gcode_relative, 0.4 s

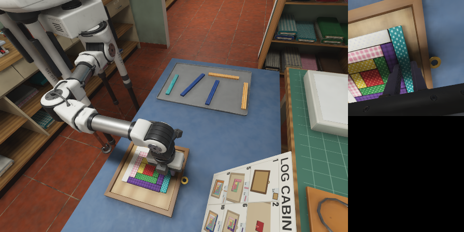R 769 -262 40, 0 0 -100, 96 27 0, 20. Base. Camera 958 -429 638, -40 50 -77, 84 54 -9

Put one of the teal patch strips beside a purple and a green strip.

G91 G1 X-1.1 Y-0.5 Z-0.3 A0.2 B0.4 C0.0 S0.2
